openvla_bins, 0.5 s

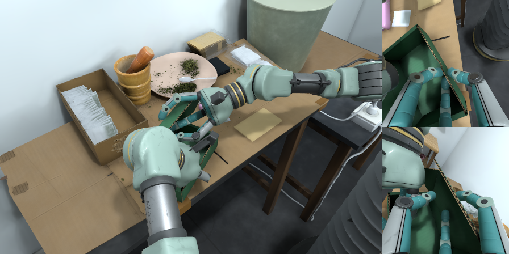R -48 -1 664, -90 44 -2, -37 -74 57, 44, tips 0 -30 147, 26 15 146, -26 15 146. L 8 106 697, 31 28 91, 84 37 -40, 10, tips 0 13 147, 11 -6 146, -12 -6 146. Base. Camera 619, -2 -69 -72

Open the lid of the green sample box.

128 128 128 128 128 128 78 128 128 128 128 128 128 128 128 128 128 128 128 128 128 128 18 128 128 128 128 128 128 128 128 128 128 128 128
